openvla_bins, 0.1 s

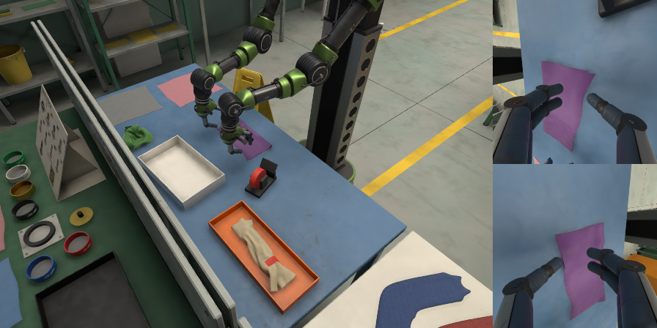R -124 -196 1411, 44 39 81, 70 -71 -4, 36, tips 0 -27 146, 12 26 147, -12 26 146. L -10 -75 1290, 41 36 84, -65 76 -1, 35, tips 0 27 146, 12 -25 146, -12 -26 146. Base. Camera 944, -3 -69 -72

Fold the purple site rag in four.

128 128 128 128 128 128 73 128 128 128 128 128 128 128 128 128 128 128 128 128 128 128 71 128 128 128 128 128 128 128 128 128 128 128 128
